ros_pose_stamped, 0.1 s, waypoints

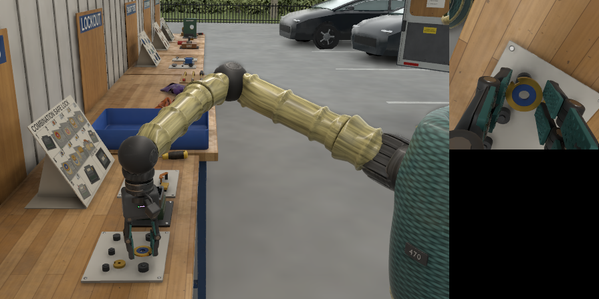R 711 -345 73, 0 0 -100, 98 -17 0, 41. Base. Camera 961 609 660, -41 -85 -33, -90 43 2
pose: {position: {x: 0.7112, y: -0.3454, z: 0.0733}, orientation: {x: 0.766, y: 0.643, z: 0.000, w: 0.001}}
gripper: {position: 0.0415}
base: {forward: 0.0000, left: 0.0000, turn_left: 0.000}

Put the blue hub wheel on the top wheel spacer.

pose: {position: {x: 0.6990, y: -0.3718, z: 0.1178}, orientation: {x: 0.839, y: 0.544, z: -0.001, w: 0.001}}
gripper: {position: 0.0347}
base: {forward: 0.0000, left: 0.0000, turn_left: -0.001}
